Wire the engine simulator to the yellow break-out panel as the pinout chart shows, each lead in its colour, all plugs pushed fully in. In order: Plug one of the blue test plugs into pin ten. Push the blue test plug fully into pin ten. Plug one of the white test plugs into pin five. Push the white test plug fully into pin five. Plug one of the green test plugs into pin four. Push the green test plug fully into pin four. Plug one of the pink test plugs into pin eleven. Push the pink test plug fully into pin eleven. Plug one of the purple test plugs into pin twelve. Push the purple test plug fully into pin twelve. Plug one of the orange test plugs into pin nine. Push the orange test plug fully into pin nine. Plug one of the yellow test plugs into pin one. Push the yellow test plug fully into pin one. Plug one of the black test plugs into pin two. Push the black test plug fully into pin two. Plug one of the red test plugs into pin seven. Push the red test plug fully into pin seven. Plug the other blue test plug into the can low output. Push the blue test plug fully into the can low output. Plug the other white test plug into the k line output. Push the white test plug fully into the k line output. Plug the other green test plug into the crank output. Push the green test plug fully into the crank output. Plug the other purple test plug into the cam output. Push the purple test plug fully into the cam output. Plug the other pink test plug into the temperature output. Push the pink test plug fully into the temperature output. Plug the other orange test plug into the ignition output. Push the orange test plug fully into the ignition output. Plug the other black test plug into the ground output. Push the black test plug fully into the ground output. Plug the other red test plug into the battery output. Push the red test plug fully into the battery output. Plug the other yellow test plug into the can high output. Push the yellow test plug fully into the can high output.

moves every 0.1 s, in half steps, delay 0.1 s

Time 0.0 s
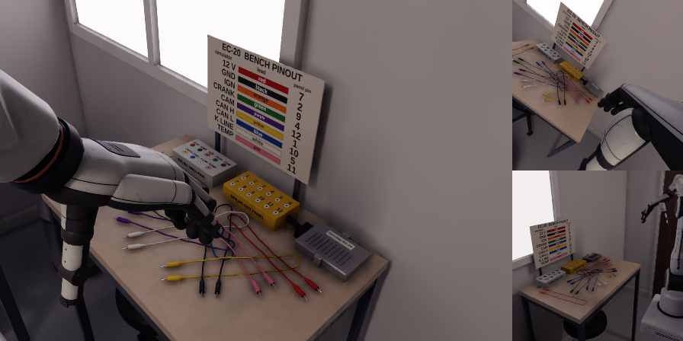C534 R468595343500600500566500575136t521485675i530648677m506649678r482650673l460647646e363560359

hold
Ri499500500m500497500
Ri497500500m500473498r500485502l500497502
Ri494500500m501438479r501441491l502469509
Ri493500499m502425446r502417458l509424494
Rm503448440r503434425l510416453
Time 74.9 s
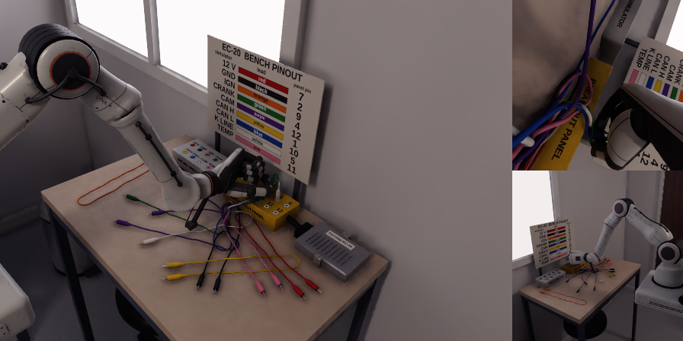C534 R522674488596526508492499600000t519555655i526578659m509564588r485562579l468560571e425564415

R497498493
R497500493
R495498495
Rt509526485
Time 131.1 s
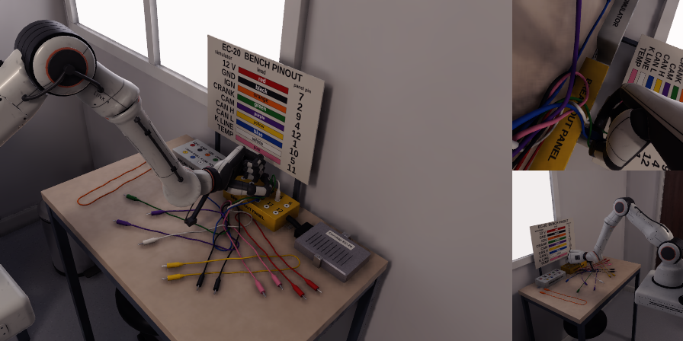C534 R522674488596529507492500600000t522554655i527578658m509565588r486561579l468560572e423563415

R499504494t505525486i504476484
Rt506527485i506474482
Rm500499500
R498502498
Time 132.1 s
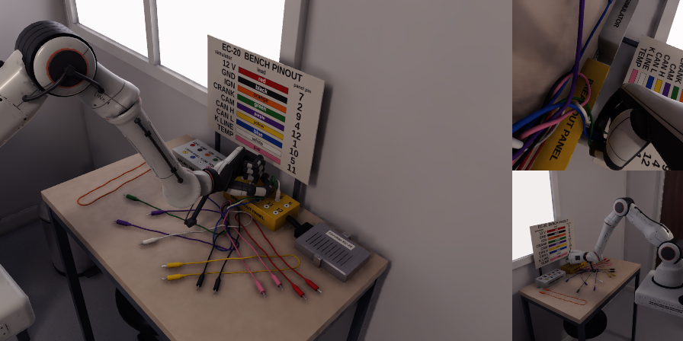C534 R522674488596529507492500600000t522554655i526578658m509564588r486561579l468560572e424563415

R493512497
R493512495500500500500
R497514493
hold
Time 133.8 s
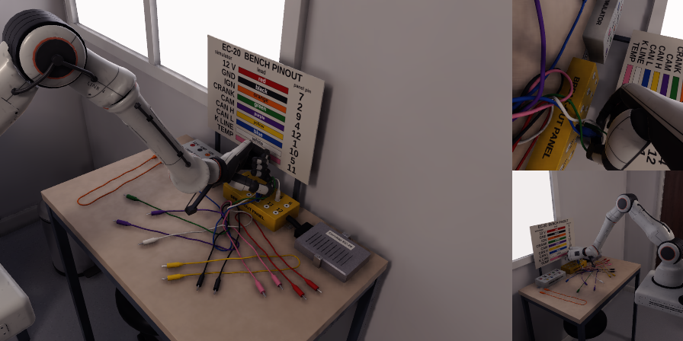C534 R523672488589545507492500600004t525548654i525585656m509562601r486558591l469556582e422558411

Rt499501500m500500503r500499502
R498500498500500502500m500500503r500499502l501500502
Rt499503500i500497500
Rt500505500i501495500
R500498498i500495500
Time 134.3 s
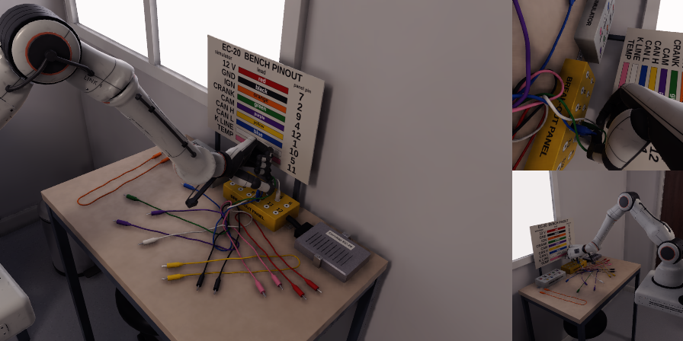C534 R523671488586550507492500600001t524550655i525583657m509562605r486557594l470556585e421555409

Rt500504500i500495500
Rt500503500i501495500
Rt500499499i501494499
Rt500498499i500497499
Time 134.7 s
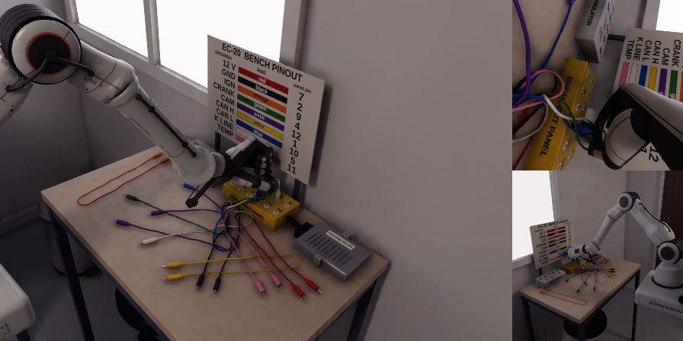C534 R523671488587550507492500600000t524554655i526579658m509562605r486557594l470556585e421555409

Rt502510495i502490494m500500499r500500498l500500498
Rt503521490i504482488m500500496r500500496l501500496
Rt504527485i505476483m500500495r500500496
Rm500500495r500500496l501501496
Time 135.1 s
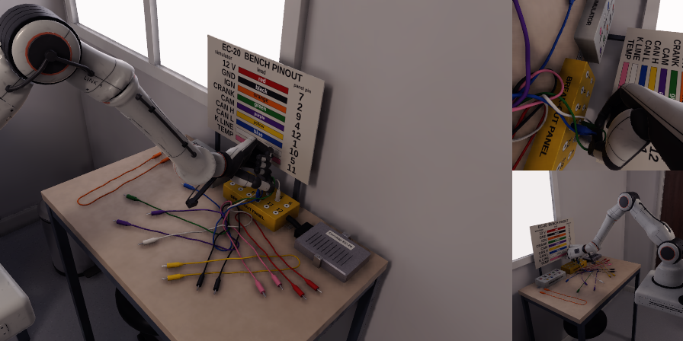C534 R523671488587550507492500600000t524555654i526577657m509562602r486557591l470556582e421555409

Ri505476484m500500496r500500496l501501496
R496504499i505476484m500500496r500501496
R494510499t504525485m500500496r500501496l500501497
R494520499m500500496r500501496l500501497
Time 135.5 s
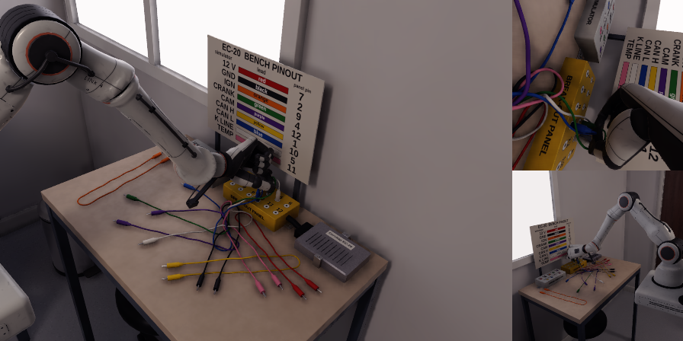C534 R524671488587549507492500600000t524556654i526576656m509562596r486558586l470557577e421556410

R493532497m500500496r499501496l500501497
R493542495498500502500m500500496r499501497l500501497
R490550492
R490556492m500502498r500502498l500501498
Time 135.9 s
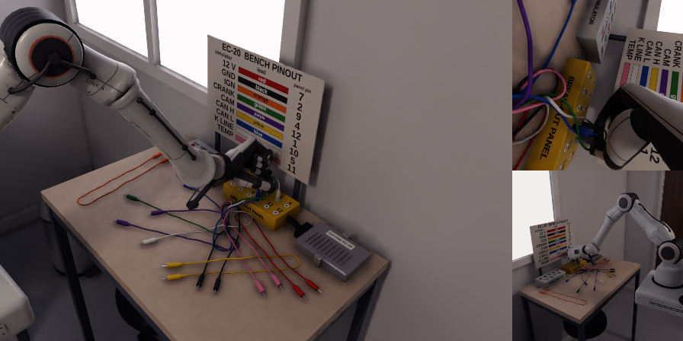C534 R524672489587548508492499600000t521556654i526576656m509562591r486559581l469559573e422557411

R492556491
hold
R492556489
hold
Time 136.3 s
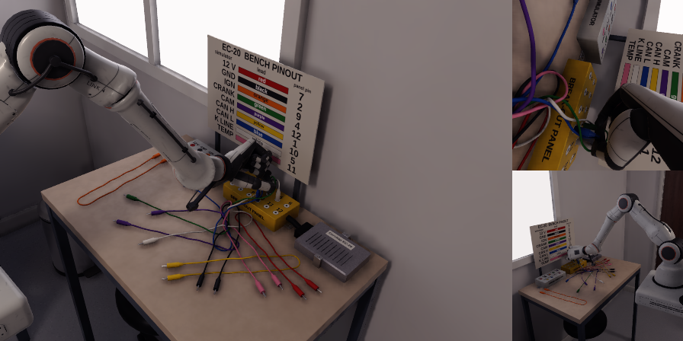C534 R523672489587548508492498600000t519556653i526576655m509564590r486560580l469559572e422558411

R494554489
R494538491
R494522491
R497510493
R497500494r499501499
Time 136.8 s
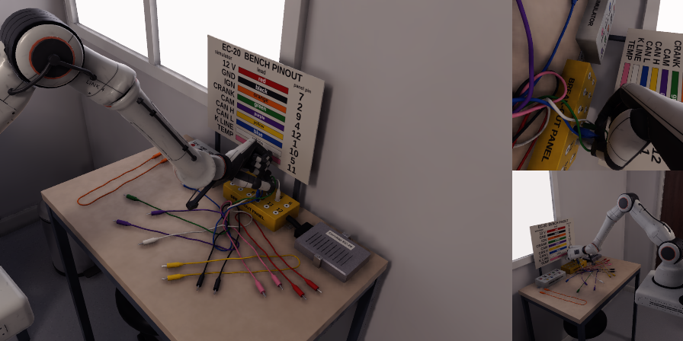C534 R523672489587549508492498600000t520556653i526576656m509564590r486560580l469559572e422557410

R495498495t506518490i503484490m500500503r500500502l501499502
R495498495t505504497i501498497m500495506r500499505l501497508
Rt503494500i498508500m499499509r500499509l501498508
R497500496t502492501i497509501m499500509r500498506l501498509
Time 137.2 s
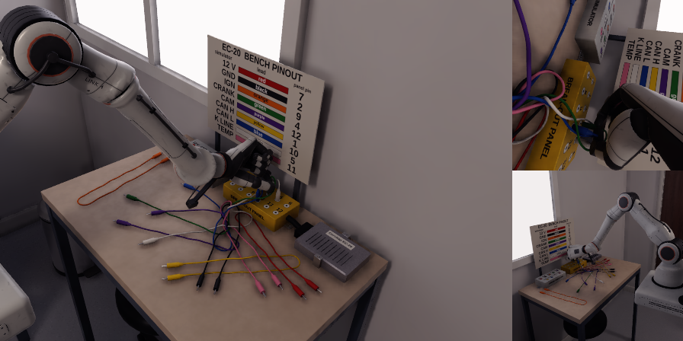C534 R523671488586550507492500600000t523555654i527578656m509561594r486559584l469557577e421556410

Rt502492501i498508501m500501508r500499503
Rt500496501i499503501m500499505r500500503
Rt500501500i500499500m500500503r500500503l500500502
R495494497m500501502r500500503l500500501
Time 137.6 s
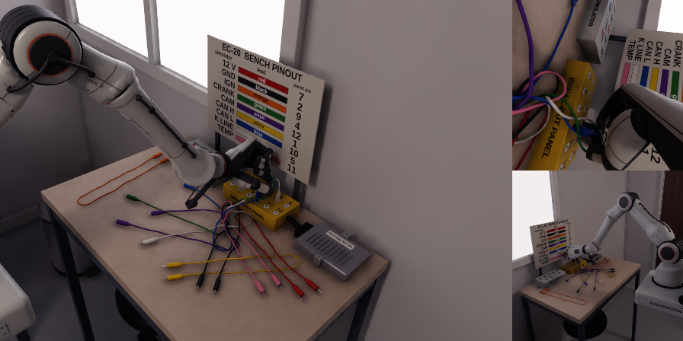C534 R523672488586550507492500600005t525547655i525586657m509561604r486558590l470556584e421556410

R493492495t500505500i501497500r500499503
R495494495t500505500i501494500
hold
Rt500503500i501494500
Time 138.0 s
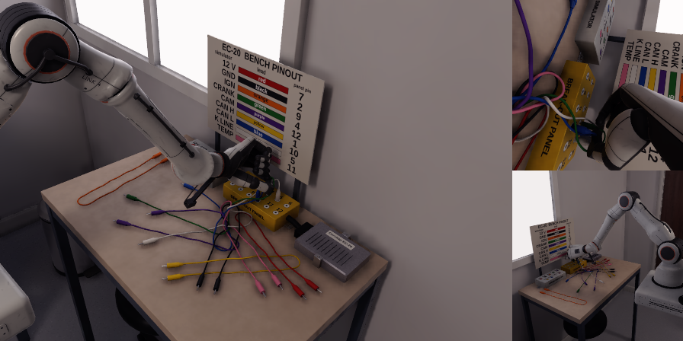C534 R522671488586550507492500600000t525552655i526582657m509562605r486557593l469556585e420555409

Rt500503500i501494500
Ri500494500
Rt500503498i500495497
Rt502513492i503487491m500500496r500500497l501500497
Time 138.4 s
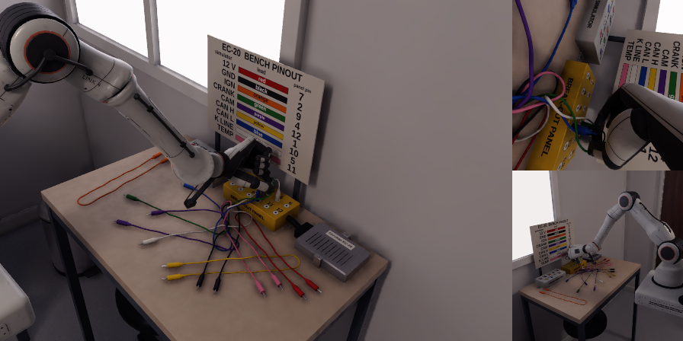C534 R522671488586550507492500600000t524554656i526577658m509562605r486557594l470556585e420555409

Rt503522487i505479485m500499495r500500496l501501496
Rt504527484i505474482m500500495r500500496
Rm500500495r500500496l501501496
Rm500500496r500500496
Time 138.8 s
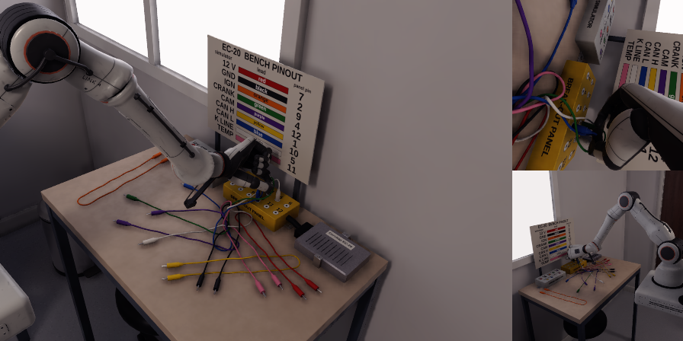C534 R522671488586550507492500600000t524555655i526577658m509562600r486557589l470557581e420555409

R498502498m500500496r500501496l501501497
R498506498m500500496r500501496l500501497
R498516498m500500496r499501496l500501497
R497526496m500500496r499501496l500501497
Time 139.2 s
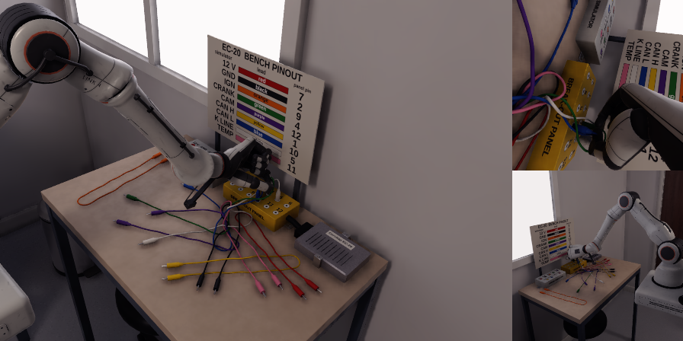C534 R522671488587549507492500600000t524555654i526577658m509562594r486558584l470558576e421555410

R495534495500500502500
R493540493t506526485m500501497r500502498l500501498
R493542493
R493550493
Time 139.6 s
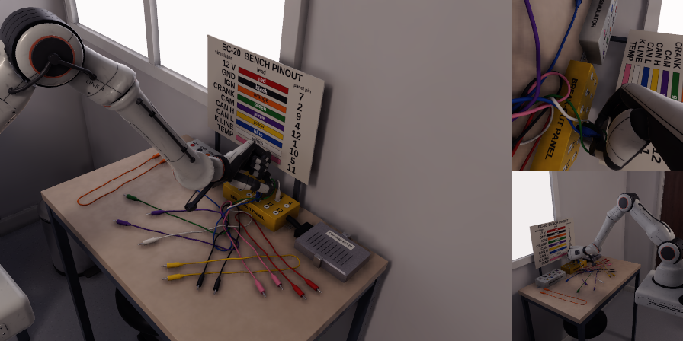C534 R523673488587549508492499600000t522555655i526576657m509562590r486559581l469559574e422557410

R490554492m500501500r499502499l500500499
R490558490
hold
hold
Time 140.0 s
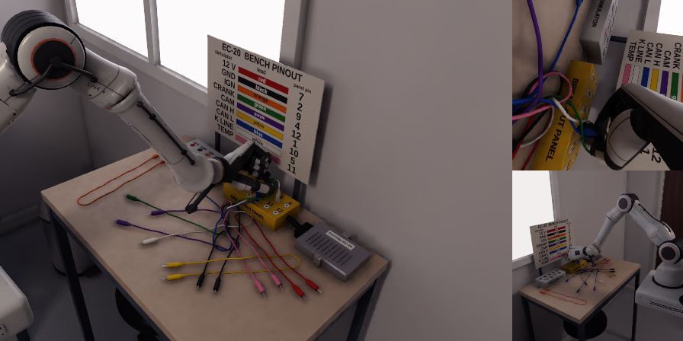C534 R523673488587548509492497600000t521555654i526576656m509564589r485562580l468559572e423558411

hold
R490554492
R492538491
R493518493
R493504493
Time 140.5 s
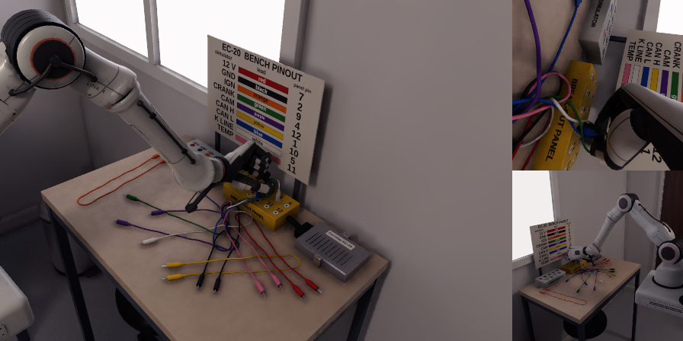C534 R523673488587549508492498600000t521555655i526576657m509564589r485562580l468559572e422557410

R495492495i505476484
R495490495t506518489i504483488m500500503r500499502l501499502
R495490497t503504496i501497496m499500506r500498504l501497506
Rt501494499i499507499m499498513r500497512l502496508
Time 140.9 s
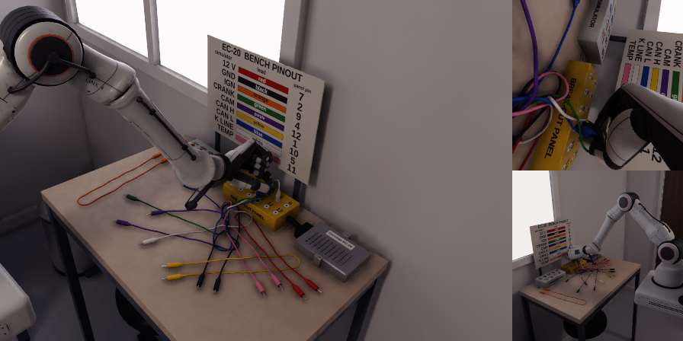C534 R523673488586550507492500600000t523555655i526576657m509564591r485561581l469559574e421556410

Rt501493500i499509500m500499507r500497510l501498509
R496494499t500492501i499509501m500500503
Rt500497501i499503501m500500503r500500503
Rm500500503r500500502l501500502
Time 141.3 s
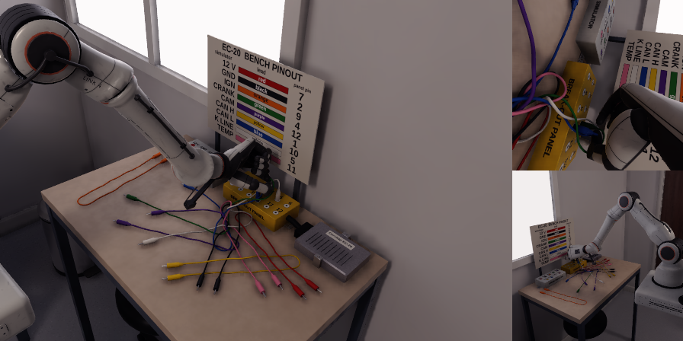C534 R522672488586550507492500600006t524547655i525587657m509562601r486557592l469556584e421555409

Rm500500503
R498496498m500500503
R491490498
R483478497
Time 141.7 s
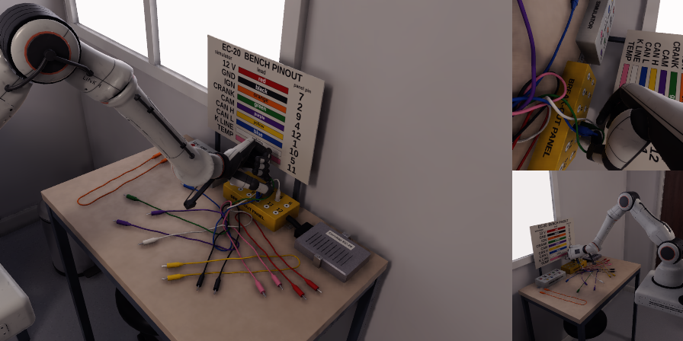C534 R522671487586550507492500600005t524548655i525586657m509562605r486557594l470555585e420554409

R475466497
R466450494
R457432490
R458416482
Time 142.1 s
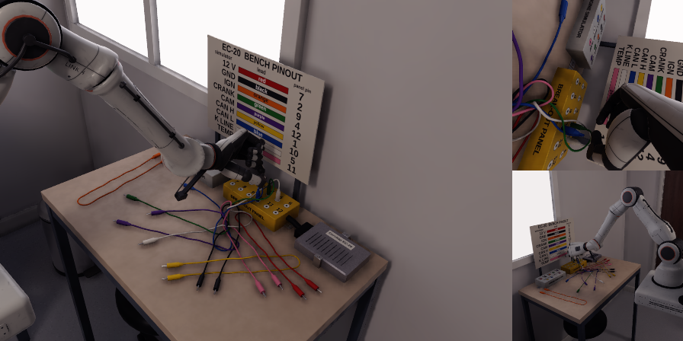C534 R516663487586550507492500600005t524548655i525586657m509562605r486557594l470555585e415549407

R463402475
R473394466
R484388458
R490390457
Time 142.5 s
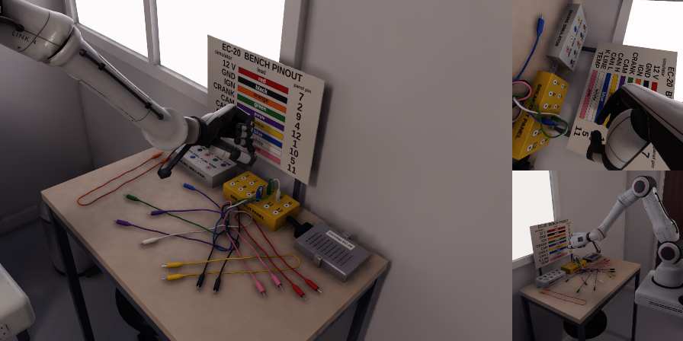C534 R508638480587549508492499600005t524548655i525586657m509562605r486557594l470555585e398534393

R492404461
R496424468
R498448478
R499468486
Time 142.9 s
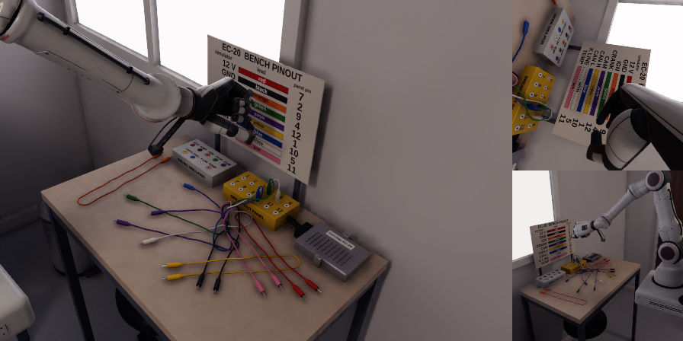C534 R507622473586550508492500600005t524548655i525586657m509562605r486557594l470555585e389528384

hold
hold
hold
hold
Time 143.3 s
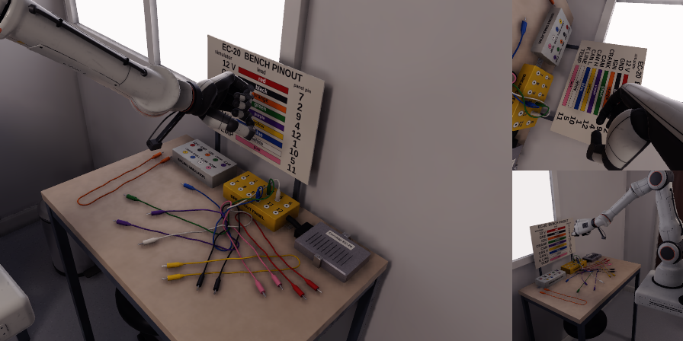C534 R507620472586550507492500600005t524548655i525586657m509562605r486557594l470555585e388528383

R500500498
R500510498e500512500
R500524498e500528500
R500538498e500540500
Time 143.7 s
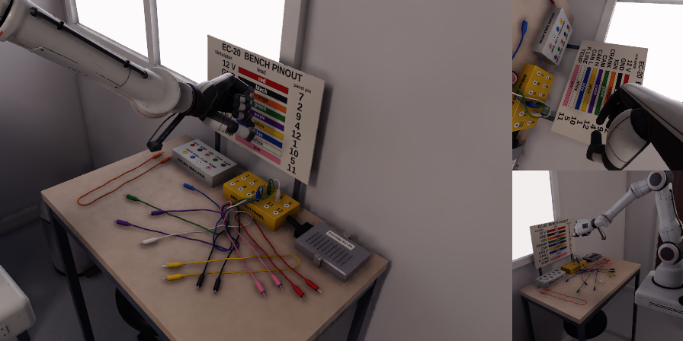C534 R507623472586550507492500600005t524548655i525586657m509562605r486557594l470555585e388531383

R500546498e502544502
R500552498e505544503
R498546498e502542502
R498542498e500542500
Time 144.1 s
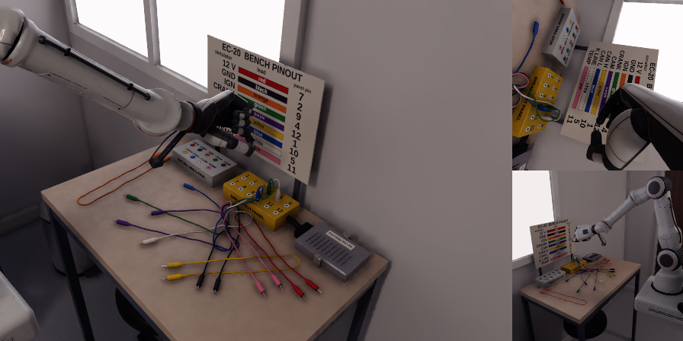C534 R507634473586550507492500600005t524548655i525586657m509562605r486557594l470555585e389540384

R498538498e498542500
R500538498e498542500
R500540498e500542500
R500538498e500542500
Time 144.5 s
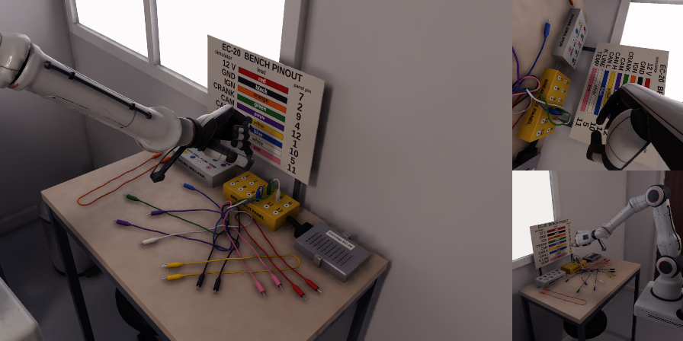C534 R507643473586550507492500600005t524548655i525586657m509562605r486557594l470555585e389550384

R498540498e498542500
R498540498e500542500
R498540498e500542500
R500534498e498540498
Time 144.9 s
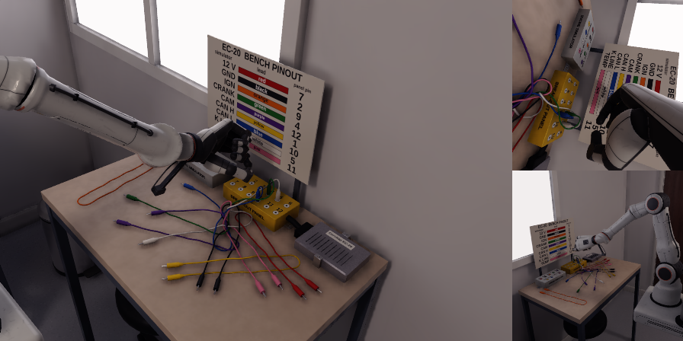C534 R507652473586550507492500600005t524548655i525586657m509562605r486557594l470555585e388559384

R500522498e493536495
hold
hold
hold
